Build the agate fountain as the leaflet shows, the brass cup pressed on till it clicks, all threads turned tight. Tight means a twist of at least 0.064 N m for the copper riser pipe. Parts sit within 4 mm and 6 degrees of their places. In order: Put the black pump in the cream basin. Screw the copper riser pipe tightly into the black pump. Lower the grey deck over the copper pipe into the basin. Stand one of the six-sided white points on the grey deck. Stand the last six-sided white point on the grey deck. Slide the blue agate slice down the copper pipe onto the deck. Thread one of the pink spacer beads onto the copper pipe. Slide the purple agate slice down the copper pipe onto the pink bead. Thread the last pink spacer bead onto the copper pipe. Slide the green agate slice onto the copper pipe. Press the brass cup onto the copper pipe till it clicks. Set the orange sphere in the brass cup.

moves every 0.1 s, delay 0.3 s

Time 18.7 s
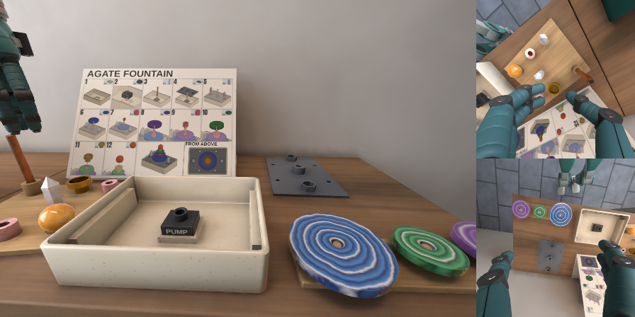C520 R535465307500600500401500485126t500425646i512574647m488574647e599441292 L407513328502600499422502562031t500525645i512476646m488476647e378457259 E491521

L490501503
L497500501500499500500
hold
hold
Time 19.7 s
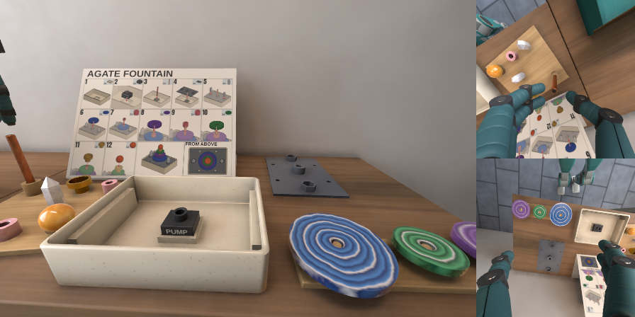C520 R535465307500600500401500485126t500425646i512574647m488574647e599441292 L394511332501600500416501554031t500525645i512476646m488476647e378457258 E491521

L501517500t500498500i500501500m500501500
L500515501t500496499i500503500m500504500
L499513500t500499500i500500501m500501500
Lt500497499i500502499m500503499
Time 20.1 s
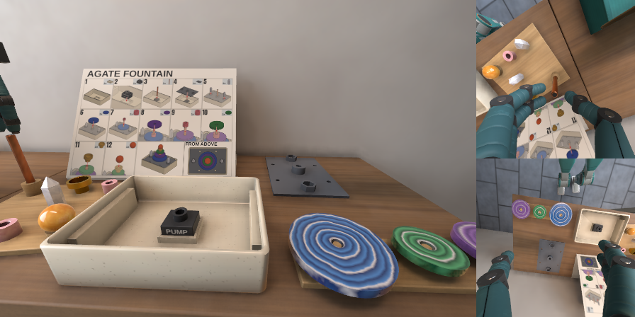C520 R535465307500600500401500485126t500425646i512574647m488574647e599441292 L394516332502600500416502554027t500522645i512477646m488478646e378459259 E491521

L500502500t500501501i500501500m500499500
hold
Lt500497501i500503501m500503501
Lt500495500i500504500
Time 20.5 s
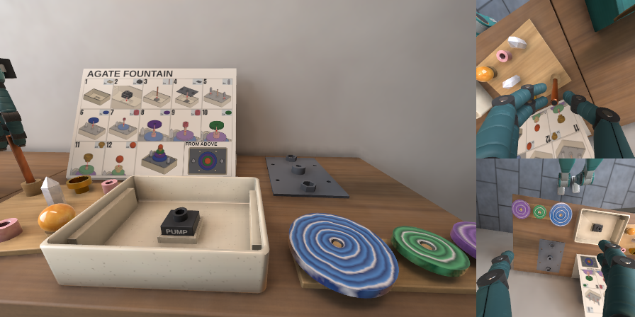C520 R535465307500600500401500485126t500425646i512574647m488574647e599441292 L394521332502600500416502555023t500520645i512479646m488481646e378461259 E491521

Lt500495500i500505500m500504500
Lt500495500i500505500m500505500
Lt500495500i500505500m500505500
Lt500495500i500505500m500505500
Lt500495500i500505500m500505500
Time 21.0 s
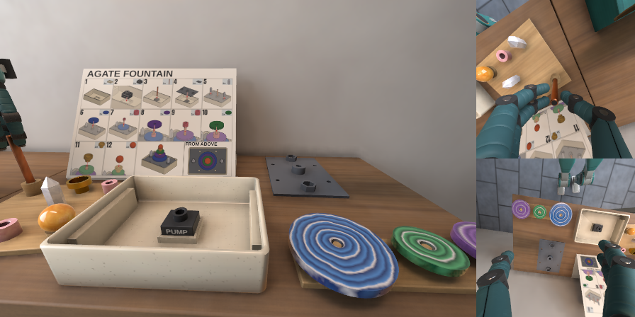C520 R535465307500600500401500485126t500425646i512574647m488574647e599441292 L394521332502600500416501554015t500515646i512483646m488484647e378461259 E491521

Lt500499500i500505500m500501500
Li500505500
Lt500501499i500505500
Lt500497499i500501500m500503499
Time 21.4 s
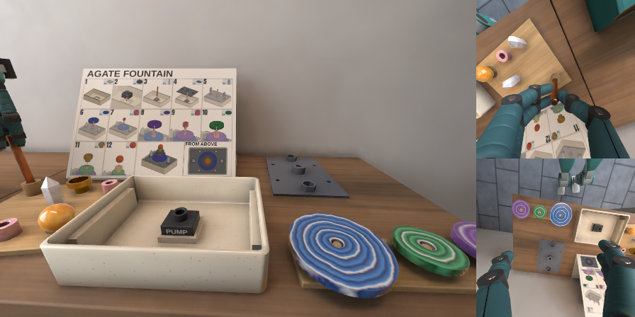C520 R535465307500600500401500485126t500425646i512574647m488574647e599441292 L394521332502600500416501554005t500511646i512489647m488487647e378461259 E491521

Lt500494498i500502499m500505498
Lt500491497i500503498m500507498
Lt500491496i500504497m500509496
hold
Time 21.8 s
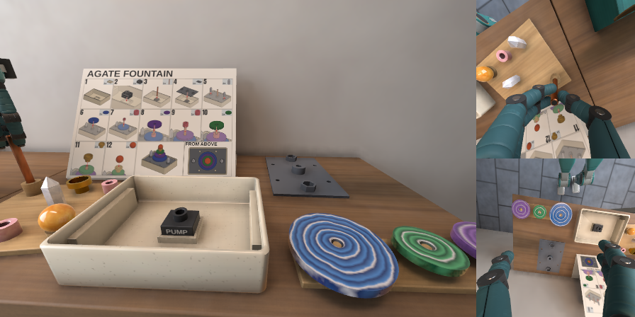C520 R535465307500600500401500485126t500425646i512574647m488574647e599441292 L394521332502600500416501554004t500511646i512493647m488487647e378461259 E491521

Li500502499m500510496
Lt500493497
hold
hold
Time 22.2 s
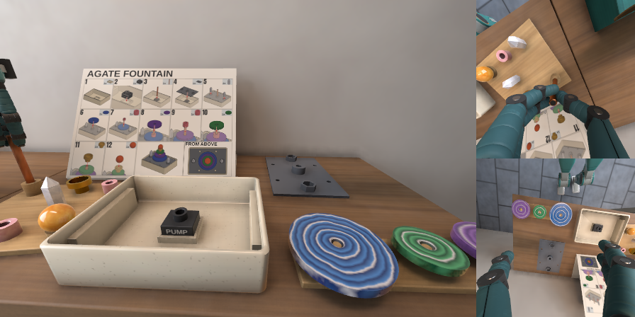C520 R535465307500600500401500485126t500425646i512574647m488574647e599441292 L394521332502600500416502554000t500509645i512497644m488487647e378461259 E491521

R501509507500495500500t500508500i500492500m500492500e502501499 L500489500
R501518514500490500500t500512500i500488500m500488500e506500497 L500478500
R502527522500485500500t500511500i500489500m500489500e506501497 L501467500
R503534527500481500500t500509499i500490499m500490499e505503498 L504463498
R503538531500478500500t500507500i500489500m500489500e504509501 L515464496500499500500
R503540532501477500500t500506500i500489500m500489500 L528473492500498500500
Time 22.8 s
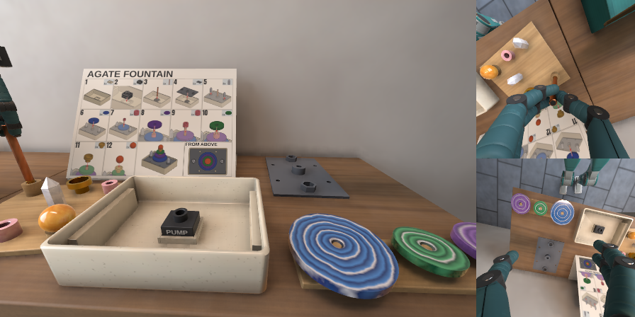C520 R535471311501600500403500475112t500435646i512564647m488564647e600441291 L394515332502600500416501554000t500509645i512497644m488487647e378460259 E491521

R502542533501476500500t500506500i500488500m500488500 L540487487499497500500
R502541533501476501500t500507500i500489500m500489500 L547496485500496499500
R502541533500476500500t500507500i500489500m500489500 L550502484500495498500e503497503
R502540532501476500500t500508500i500489500m500489500 L550503484500495498500e505496505
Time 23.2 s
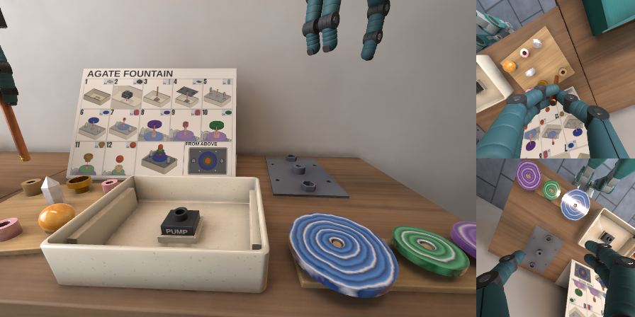C520 R536487325501600500417500445091t500443646i512551647m488551647e601445293 L403502330501600500415501553000t500509645i512497644m488487647e379454259 E491521

R502540533501476500500t500509500i500495500m500495500 L550504484499496498500
R503541533501477500500t500509500i500495500m500495500 L550504484499496499500
R503541533501477500500t500509500 L550504485500496499500
R502540533501476500500t500499500 L549504484500496498500
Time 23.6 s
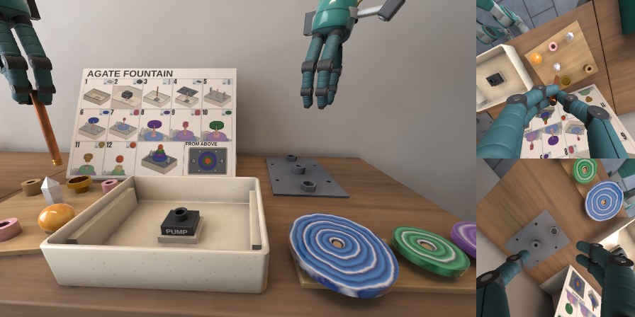C520 R537505339500600499442500419069t500452646i512538647m488538647e598455297 L425502322503600500412502547000t500509645i512497644m488487647e380452260 E491521

R502538531501477500500t500502499i500495499m500495499 L549504484500496498500
R502534528501480500500i500499500m500499500 L550503484500495498500
R501526522501485500500t500506499i500498499m500498499 L550503484500495499500
R501517515501489500500t500503500i500502500m500502500 L549503484499496499500
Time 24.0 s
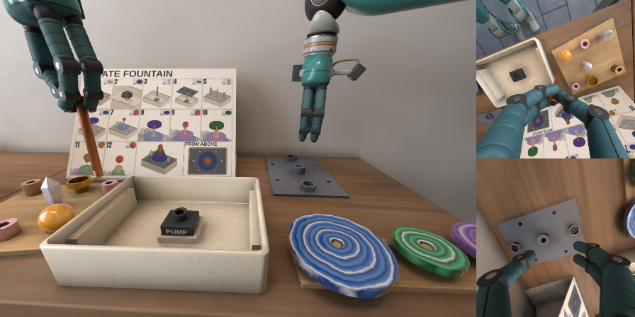C520 R538524354500600499473499404059t500459646i512535647m488535647e592465301 L446504315504600500409504541000t500509645i512497644m488487647e385452266 E491521

R501509507501494500500t500503500 L545504485499496498500e524497517
L538506487500497498500
L524510492500498499500
L512513496
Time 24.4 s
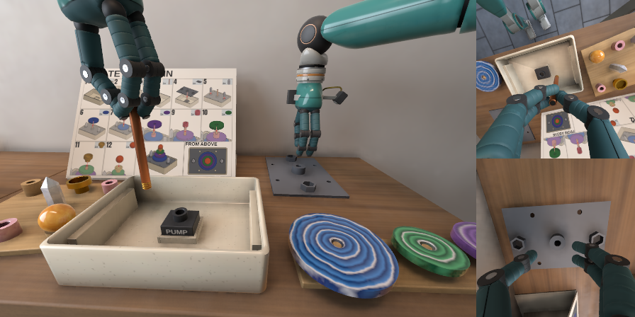C520 R539534362500600499493499400054t500463645i512534646m488534646e586471304 L468506308505600500407505535000t500508645i512497644m488487647e395453274 E491521

L504510499
hold
L500500500
hold
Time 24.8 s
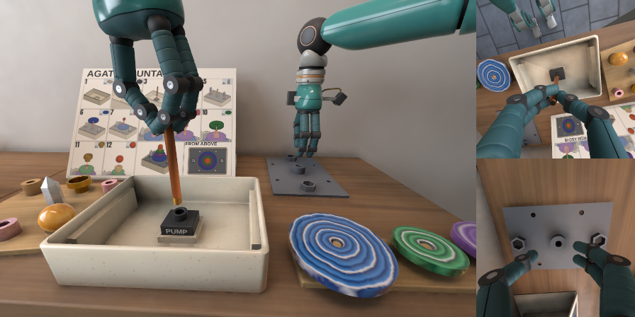C520 R539534362500600500494500400054t500464645i512535646m488535646e586472304 L477510305506600500406506533000t500508645i512497644m488487647e402453279 E491521

hold
hold
hold
L499504500501500500500t500494498m500511496
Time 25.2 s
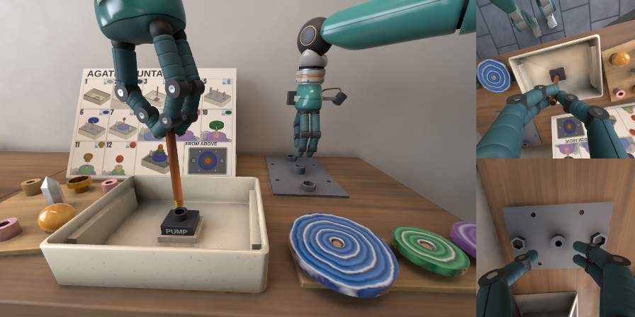C520 R539534362500600500494500400054t500464645i512535646m488535646e586472304 L477510305507600500406506533000t500508645i512497644m488487647e402454279 E491521

L498507501
L498507501501500499500
L499505501
L500504500
L500504500
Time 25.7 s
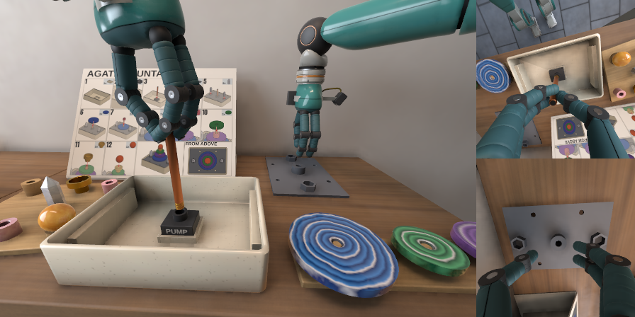C520 R539534362500600500494500400054t500464645i512535646m488535646e586472304 L477512305507600501406506533000t500509645i512497644m488487647e402454279 E491521

hold
hold
L499501500500511501500
L499501501500524501500
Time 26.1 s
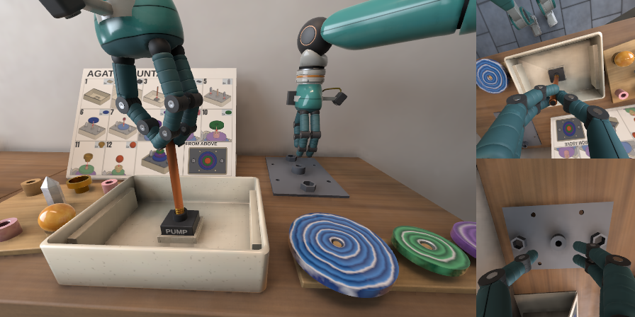C520 R539534362500600500494500400054t500464645i512535646m488535646e586472304 L477514305508600501406507533000t500509645i512497644m488487647e401456279 E491521

L499501502500538500500
L500501503501549500500
L500501503501554500500
L501501503500555501500
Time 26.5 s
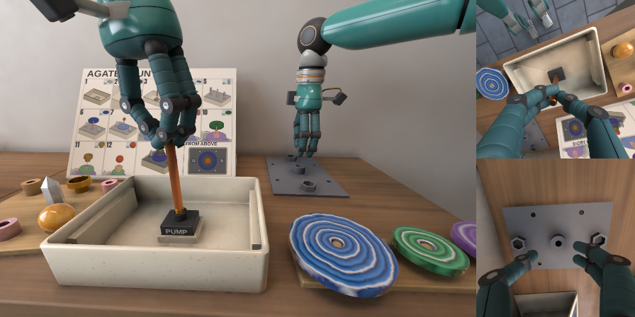C520 R539534362500600500494500400054t500464645i512535646m488535646e586472304 L476514305507600500413506548000t500508645i512497644m488487647e401456279 E491521

L501501503500555501500
L502501503501555500500
L502501502501555500500
L503501501501555501500e510500505
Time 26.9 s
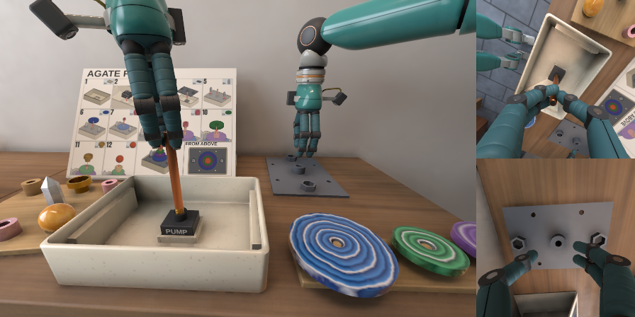C520 R539534362500600500494500400054t500464645i512535646m488535646e586472304 L477514306506600496472506596000t500509645i512497644m488487647e403459281 E491521

L504501501501555501500
L503501501501555501500
L503501500501555500500
L503501499500555500500
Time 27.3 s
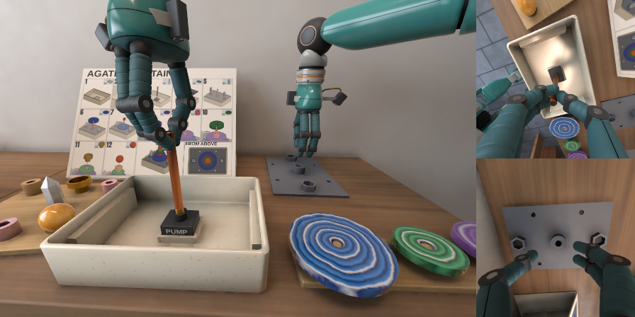C520 R539534362500600500494500400054t500464645i512535646m488535646e586472304 L478514307501600494551505586000t500509645i512497644m488488647e407460283 E491521

L503501498500555501500
L503501498501555501500
L502501497501555500500
L501501497501555500500
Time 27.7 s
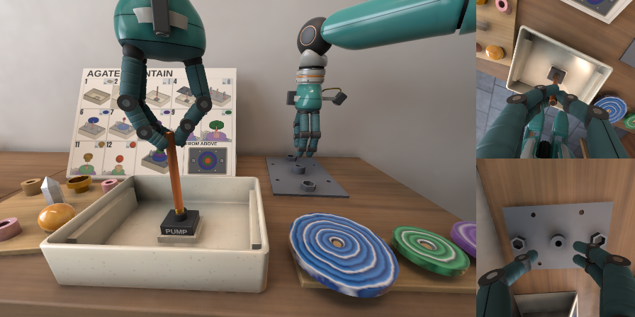C520 R539534362500600500494500400054t500464645i512535646m488535646e586472304 L479514307497600496598504521000t500509645i512497644m488488647e410461284 E491521

L500501496500555500500
L500501496500555500500
L499501497501555500500e494499497
L498501497501554501500
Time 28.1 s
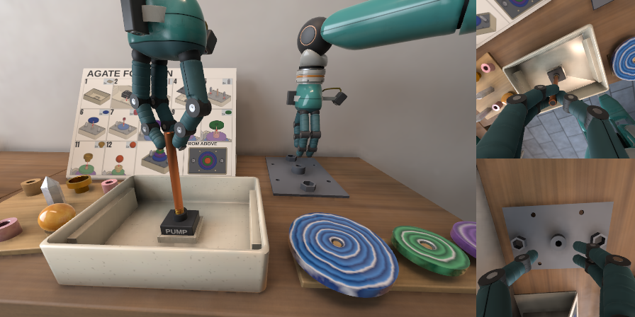C520 R539534362500600500494500400054t500464645i512535646m488535646e586472304 L480514306495600501581505442000t500508645i512497644m488488647e411462285 E491521

L498501497501554501500
L498501498500555500500
L497501499500555500500
L496501499500553500500
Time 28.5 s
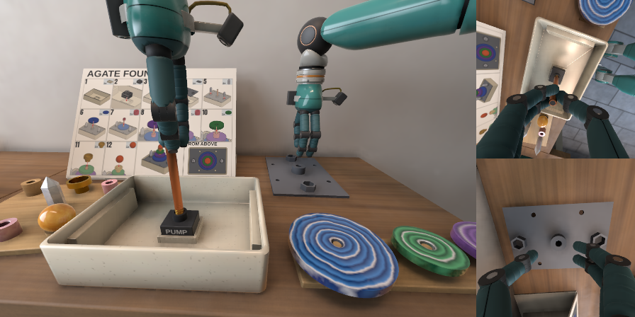C520 R539534362500600500494500400054t500464645i512535646m488535646e586472304 L479514305497600505513506401000t500508645i512497644m488488647e408463283 E491521

L497501499500543500500
L498501500500531500500t500496498m500509497
L499501500500517500500t500499499m500503499
L499501500t500501500i500499500m500499500
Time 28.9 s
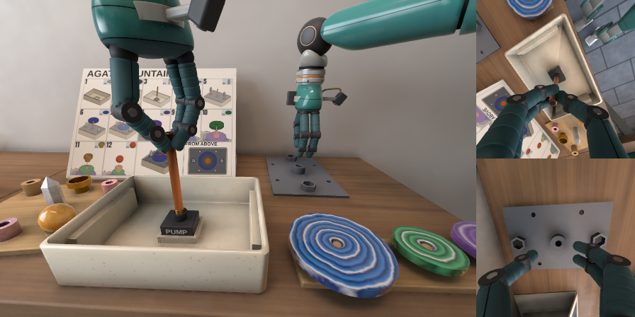C520 R539534362500600500494500400054t500464645i512535646m488535646e586472304 L478514304502600506437506423000t500508645i512497644m488487647e405464282 E491521

Lt500502500i500497500m500498500
Lt500503500i500496500m500497500
Lt500504500i500495500m500496499
Lt500509500i500489501m500493499
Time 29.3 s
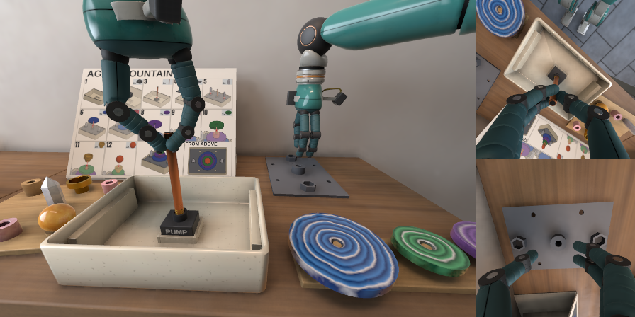C520 R539534362500600500494500400054t500464645i512535646m488535646e586472304 L478514304504600506417507445000t500509645i512497644m488486647e403465281 E491521

Li500489502
Lm500498500
Li500495501m500502500
Li500497501
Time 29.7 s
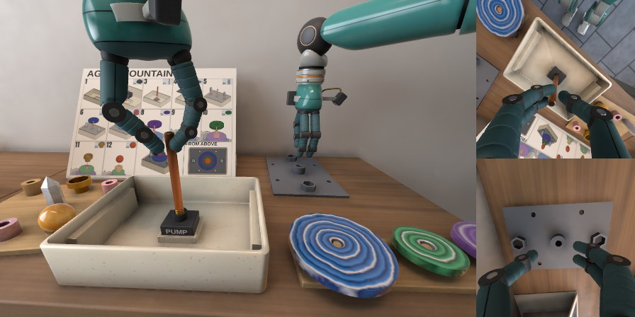C520 R539534362500600500494500400054t500464645i512535646m488535646e586472304 L478515304504600506417506445011t500514645i512491644m488482647e403465281 E491521

hold
hold
L501500500500489500500
L502500500500475500500
L503500500500460500500
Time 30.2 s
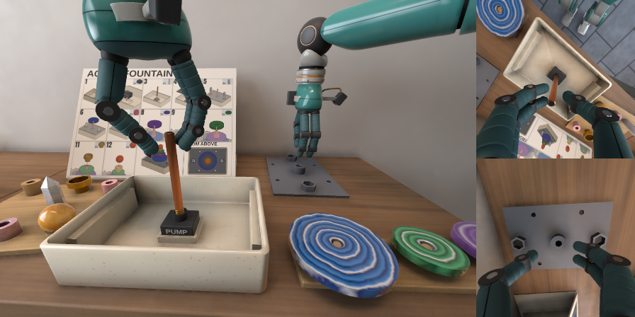C520 R539534362500600500494500400054t500464645i512535646m488535646e586472304 L478515304504600506417506445021t500520645i512482646m488481646e403465281 E491521

L504500501499450500500e509494504
L504500502499445500500
L504499503500443499500
L502500503500443499500
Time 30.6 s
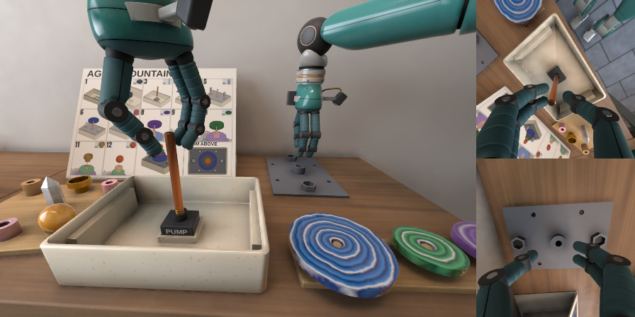C520 R539534362500600500494500400054t500464645i512535646m488535646e586472304 L479515304502600507441506419021t500520645i512482646m488482646e405465282 E491521

L501500503499444499500
L501500503499444499500
L500500504500444499500
L499500504500443499500
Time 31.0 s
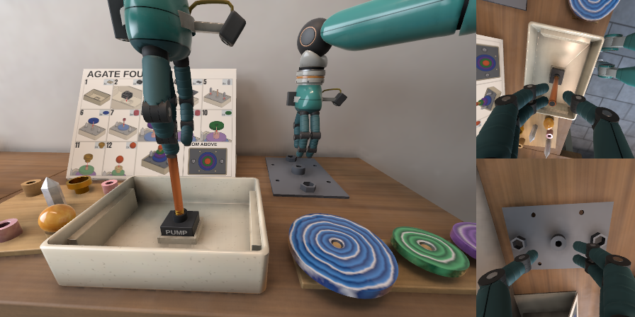C520 R539534362500600500494500400054t500464645i512535646m488535646e585472304 L480515305497600505521505402021t500520645i512482646m488482646e409463284 E491521

L499500503500443499500e500495500
L498499503501444499500
L497499503501444499500
L496500502501443499500
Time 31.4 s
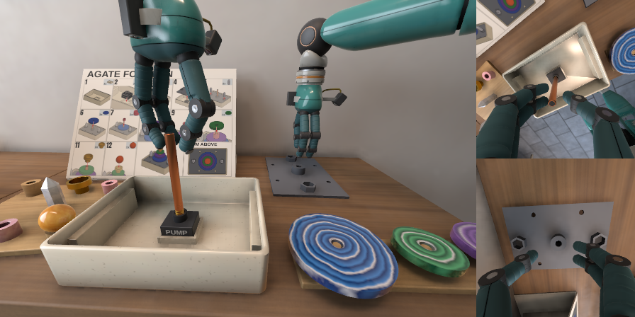C520 R539534362500600500494500400054t500464645i512535646m488535646e585472304 L480515307496600500587504451021t500520645i512482646m488482646e411463284 E491521

L496501500500444499500
L497500499500444499500
L497499499501444499500
L497499499501444499500
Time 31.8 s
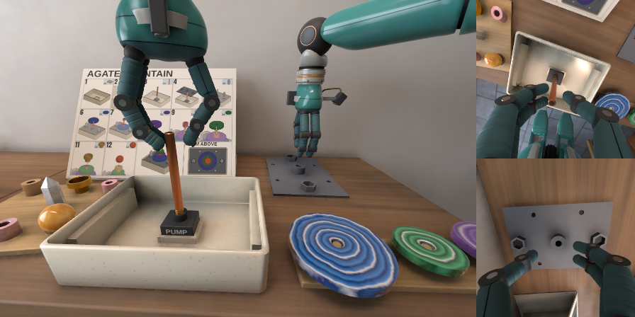C520 R539534362500600500494500400054t500464645i512535646m488535646e586472304 L479514308497600498594503533021t500520645i512482646m488482646e409461284 E491521

L497500498501443500500
L498500497501443500500e496493497
L499500497501444500500
L500500497500444500500
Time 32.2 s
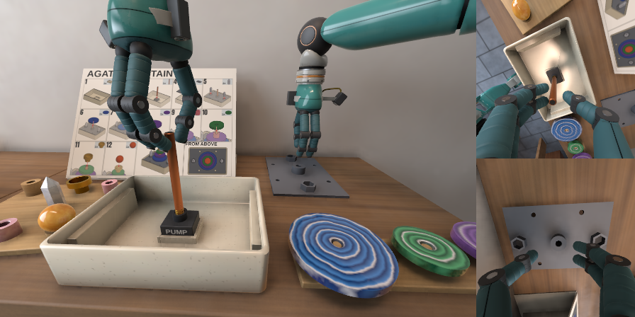C520 R539534362500600500494500400054t500464645i512535646m488535646e586472304 L478514307500600498538502593021t500520645i512482646m488482646e407461283 E491521

R500501500 L500500497500443500500
L501499497501444500500
L501499497500446500500
L501500498500455500500e501493500
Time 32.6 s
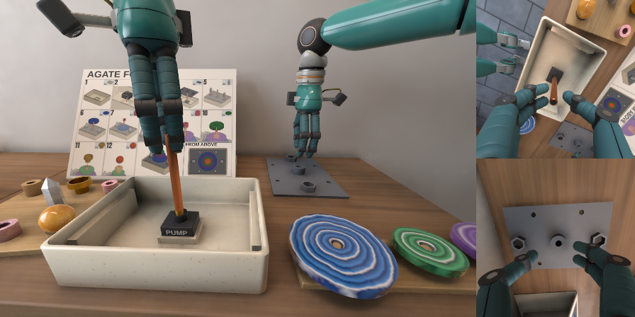C520 R539534362500600500494500400054t500464645i512535646m488535646e585472304 L477515306500600499455501589021t500520645i512482646m488482646e405459282 E491521

L501500499500467500500t500497500i500504500m500504500
L501500499500483500500t500496500i500505500
L500500500500494500500t500496500m500504500
Lt500496500i500505500m500504500
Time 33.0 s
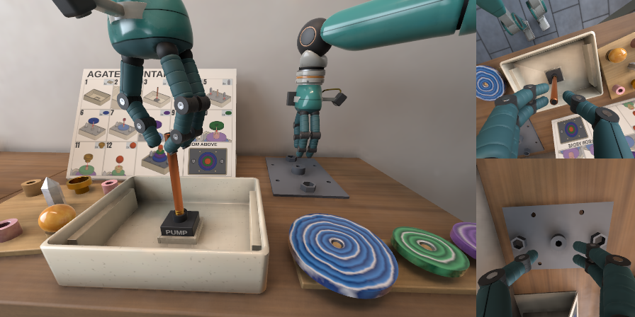C520 R539534362500600500494500400054t500464645i512535646m488535646e585472304 L477514305500600500405500533021t500520645i512482646m488482646e406456281 E491521

L500500500t500496500i500505500m500504500
Lt500496500i500505500m500505500
Lt500496500i500505500m500505500
Lt500501500i500505500m500499500
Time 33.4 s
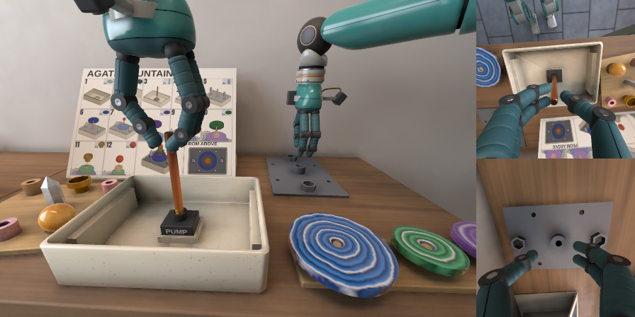C520 R539534362500600500494500400054t500464645i512535646m488535646e586472304 L477514305500600500401500517012t500515645i512487646m488486646e406455281 E491521

Lt500501500i500505500m500499500
Lt500497499i500501499m500504499
Lt500493498i500502498m500507498
Lt500491496i500503497m500509497
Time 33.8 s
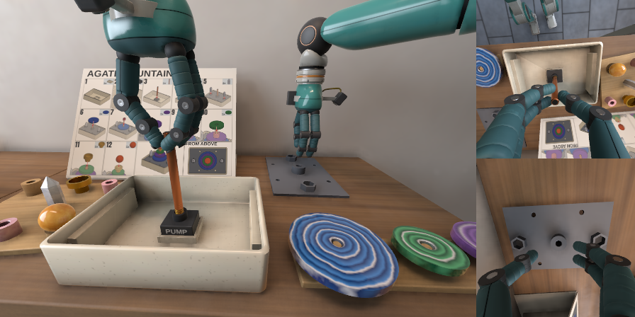C520 R539534362500600500494500400054t500464645i512535646m488535646e586472304 L477514305500600500401500517005t500512646i512492647m488488647e406455281 E491521

L500500500500502500500t500492497
L499500501500512500500m500509497
L499500501500525500500
L499500502500540500500i500501500
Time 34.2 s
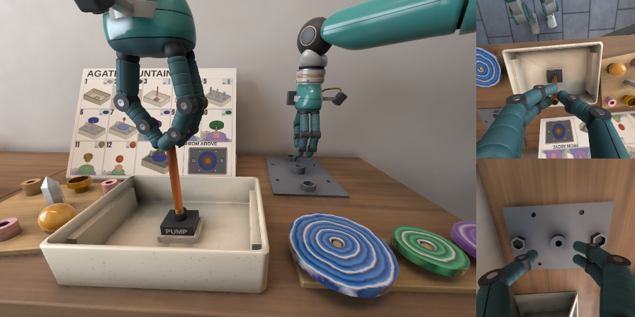C520 R539534362500600500494500400054t500464645i512535646m488535646e586472304 L477514305500600500401500517001t500511645i512496645m488489647e406455281 E491521

L499500502500551501500
L499500503500556501500
L499500503500557501500
L500500503500557500500
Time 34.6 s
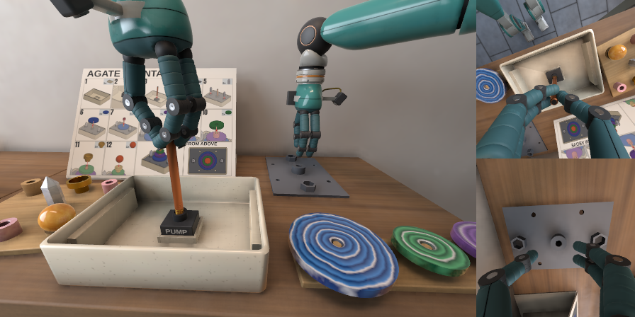C520 R539534362500600500494500400054t500464645i512535646m488535646e586472304 L477514305500600500414500551000t500510645i512497644m488489647e405457281 E491521

L501500503500557500500
L501500502500557501500
L502500502500558501500e503500501
L503500502500558501500
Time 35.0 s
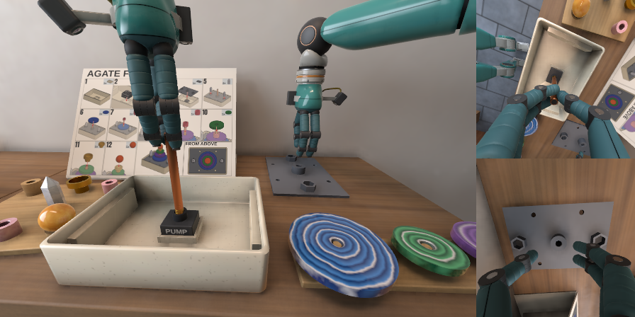C520 R539534362500600500494500400054t500464645i512535646m488535646e586472304 L477514307500600500481500598000t500510645i512498644m488489647e405459282 E491521

L503500501500557500500
L503501500500557500500
L503500500501557500500
L503500500500558501500
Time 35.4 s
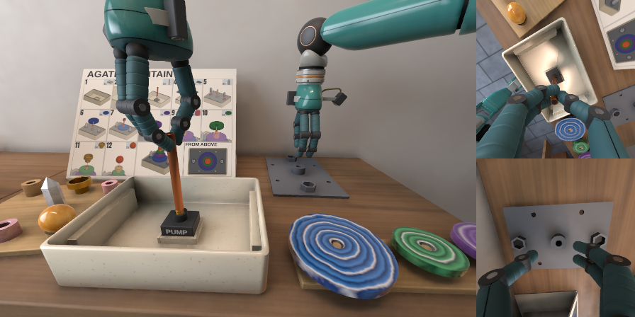C520 R539534362500600500494500400054t500464645i512535646m488535646e585472304 L478514307500600500563500578000t500510645i512498644m488489647e407460282 E491521

L503500499500558501500
L502500498500557500500
L502500498500557500500
L501500497500557500500
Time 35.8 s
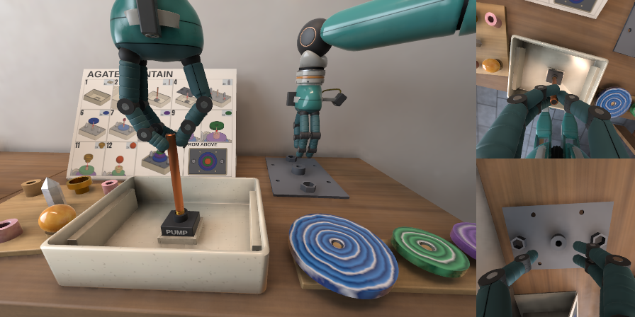C520 R539534362500600500494500400054t500464645i512535646m488535646e585472304 L479514307500600500600500503000t500510645i512498644m488489647e408462283 E491521

L501500497500557501500
L500500497500557501500
L500500497500557500500
L499500498500557500500m500510496
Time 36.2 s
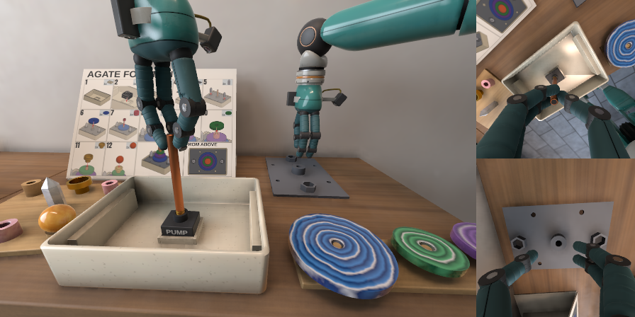C520 R539534362500600500494500400054t500464645i512535646m488535646e585472304 L480514306500600500568500426000t500510645i512498644m488489647e408464283 E491521

L498500498500558501500
L498500498500558501500e498499499
L498500498499555501500
L498500499499545500500
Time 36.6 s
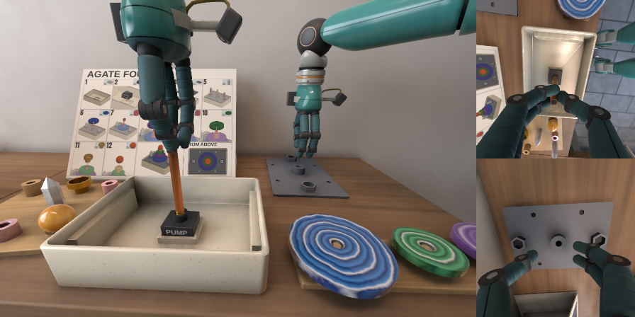C520 R539534362500600500494500400054t500464645i512535646m488535646e585472304 L480514305500600501489501401000t500510645i512498644m488489647e408465283 E491521

L498500500500533500500t500496498m500507497
L499500500500518500500t500499499m500503499
Lt500501500i500499500m500499500
L500500500t500502500i500497500m500498500
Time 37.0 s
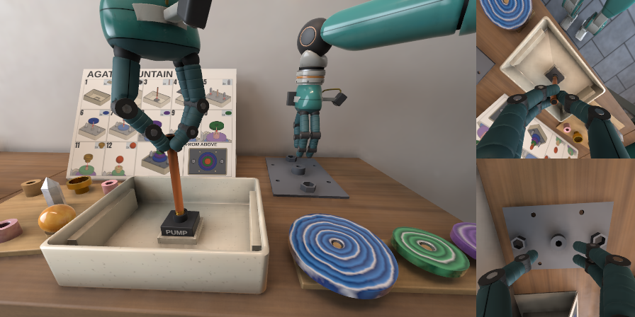C520 R539534362500600500494500400054t500464645i512535646m488535646e585472304 L479515305500600500421500438000t500510645i512498644m488489647e407465283 E491521

Lt500503500i500496500m500496500
Lt500504500i500495500m500496500
Lt500507500i500489502m500494500
Li500489502
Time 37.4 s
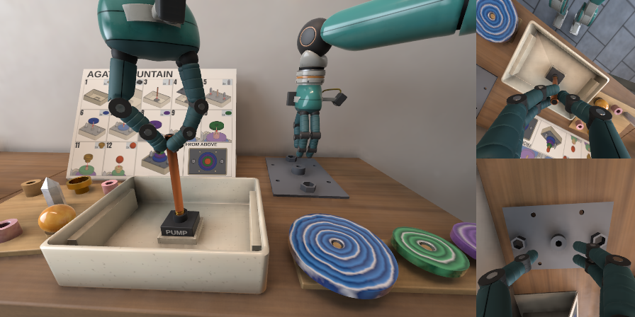C520 R539534362500600500494500400054t500464645i512535646m488535646e585472304 L479515305500600500413500452002t500512645i512497644m488487647e407466283 E491521

Li500491502m500498499
Li500494501
Li500497501
hold
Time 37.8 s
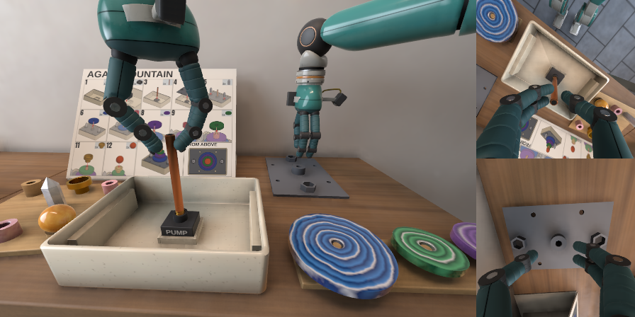C520 R539534362500600500494500400054t500464645i512535646m488535646e585472304 L478515305500600500413500451016t500518645i512488645m488482647e407466283 E491521

hold
L501500500500488500500i500499500
L501500500500474500500
L502500500500460500500
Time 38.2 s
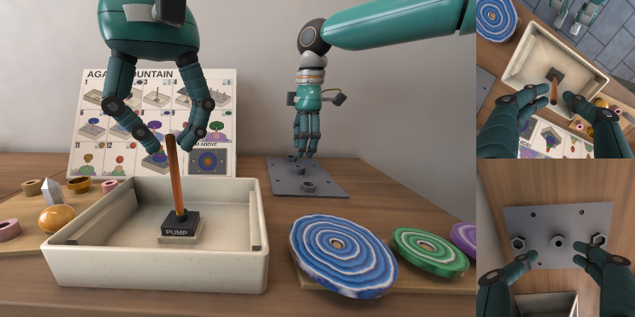C520 R539534362500600500494500400054t500464645i512535646m488535646e585472304 L478515305500600500413500451020t500519645i512482646m488482646e407466283 E491521

L502500501500449500500
L502500502500444500500
L502500502500442500500e501495501
L502500502501442499500
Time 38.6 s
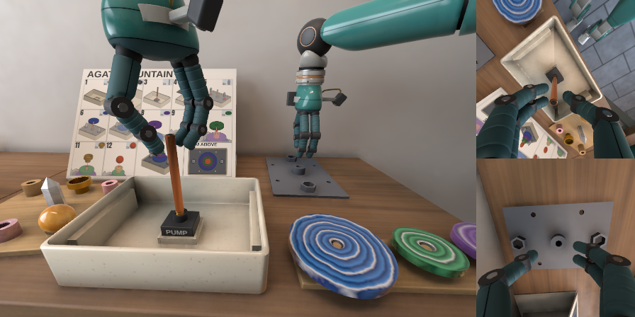C520 R539534362500600500494500400054t500464645i512535646m488535646e585472304 L479515305500600500443500418021t500519645i512481646m488482646e407465283 E491521

L501500503501443499500
L500500503500443499500
L499500503500442500500
L499500503500442500500
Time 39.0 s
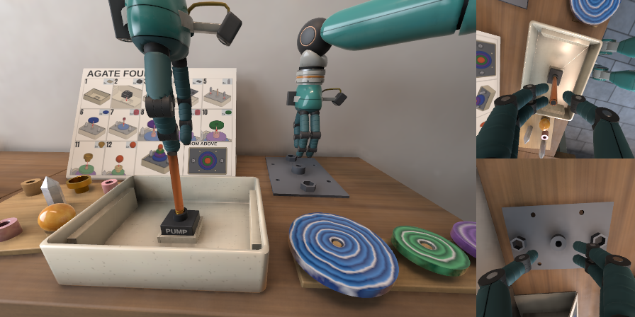C520 R539534362500600500494500400054t500464645i512535646m488535646e586472304 L480514306500600501526501403021t500519645i512481646m488482646e408464283 E491521

L499500502500443499500
L498500501500443499500e499495499
L497500501500442500500
L497500501500442500500
